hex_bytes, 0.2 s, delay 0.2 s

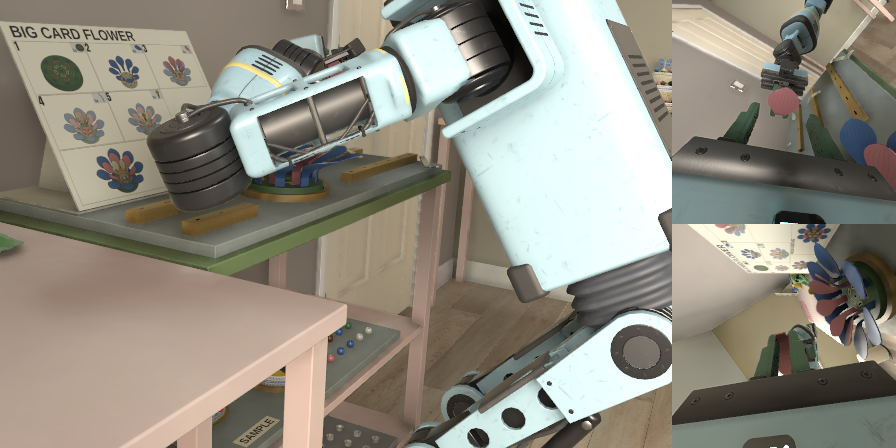R -26 74 1386, -64 7 -76, 25 96 -12, 15. L -14 62 1296, 22 7 97, 23 97 -12, 66. Base. Camera 1085, 1 25 97, 100 -5 0

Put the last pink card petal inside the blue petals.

800800800800800800E457FE80180580080080065F800800800
